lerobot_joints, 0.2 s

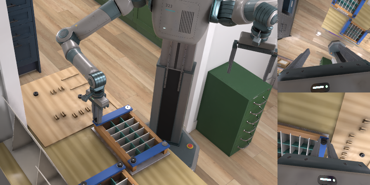R joints 48 47 -67 105 61 -88 84, 543 -281 950, 0 0 -100, -52 -86 0, 25. L joints 138 48 -120 92 -60 97 -143, 576 359 1454, 0 0 -100, 0 -100 0, 128. Torso joints 924. Base. Camera 1837 225 2320, -74 -17 -65, -28 96 7
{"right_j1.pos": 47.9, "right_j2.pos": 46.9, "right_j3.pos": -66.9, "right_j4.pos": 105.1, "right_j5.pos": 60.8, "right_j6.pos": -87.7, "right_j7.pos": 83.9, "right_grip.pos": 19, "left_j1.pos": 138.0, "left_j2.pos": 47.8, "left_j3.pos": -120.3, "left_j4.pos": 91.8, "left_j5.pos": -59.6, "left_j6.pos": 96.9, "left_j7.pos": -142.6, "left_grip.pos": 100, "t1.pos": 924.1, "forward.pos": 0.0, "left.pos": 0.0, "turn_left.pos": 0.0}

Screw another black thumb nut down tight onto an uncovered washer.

{"right_j1.pos": 45.5, "right_j2.pos": 46.1, "right_j3.pos": -63.4, "right_j4.pos": 105.1, "right_j5.pos": 59.5, "right_j6.pos": -89.7, "right_j7.pos": 107.6, "right_grip.pos": 13, "left_j1.pos": 138.0, "left_j2.pos": 47.9, "left_j3.pos": -120.3, "left_j4.pos": 91.9, "left_j5.pos": -59.6, "left_j6.pos": 96.9, "left_j7.pos": -142.6, "left_grip.pos": 100, "t1.pos": 924.6, "forward.pos": 0.0, "left.pos": -0.1, "turn_left.pos": 0.0}
